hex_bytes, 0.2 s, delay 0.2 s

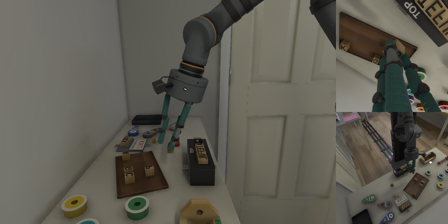R -6 217 511, -30 95 9, 94 31 -13, 30. Base. Camera 320, -1 25 97, 100 4 0

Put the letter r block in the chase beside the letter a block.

8838457D57EE88C9B8CF2800800800
